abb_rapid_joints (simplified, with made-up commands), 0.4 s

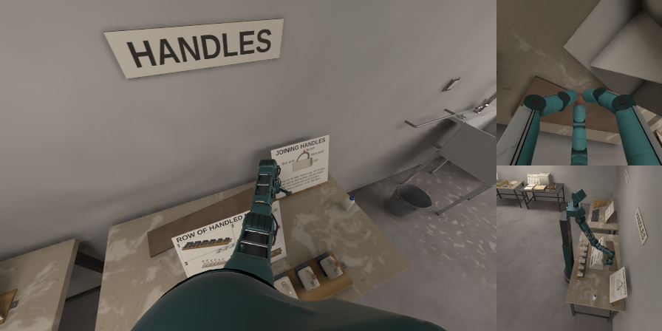R joints 33 38 55 -15 -82 -137, 485 -258 127, -13 35 -93, -20 91 37, 10, tips 0 -12 152, 12 7 152, -12 7 152. Torso joints 819. Base. Head -22 48. Camera 103 -30 892, 62 -25 -74, -37 -93 0
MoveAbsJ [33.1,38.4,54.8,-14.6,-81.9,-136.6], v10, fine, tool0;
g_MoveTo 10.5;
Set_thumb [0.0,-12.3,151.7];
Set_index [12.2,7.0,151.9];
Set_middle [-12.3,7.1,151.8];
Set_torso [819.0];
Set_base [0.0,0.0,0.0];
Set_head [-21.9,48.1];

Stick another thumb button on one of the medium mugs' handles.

MoveAbsJ [48.1,28.1,75.2,-8.5,-84.8,-149.7], v300, fine, tool0;
g_MoveTo 0.0;
Set_thumb [0.0,-6.7,149.0];
Set_index [4.1,2.5,147.4];
Set_middle [-4.2,2.6,147.3];
Set_base [0.1,0.0,0.0];
